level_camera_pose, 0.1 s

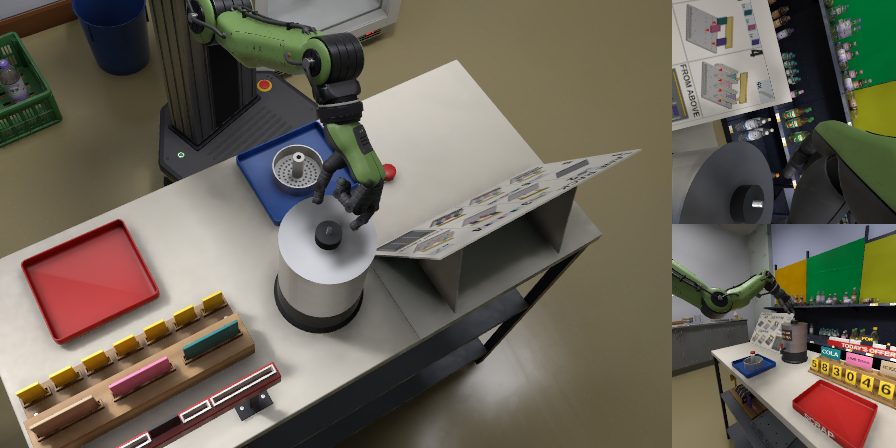R 86 917 516, -35 82 -45, 80 0 -61, 35, tips 15 13 124, 15 81 125, 7 43 74, -10 40 66. Base. Camera 2058, 8 88 47, 100 -9 0
R521729379465582455580500439035t500500500i500500500m500500500r500500500 B500500500

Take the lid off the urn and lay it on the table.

R520736377465582455579500439036t500499500i500501500
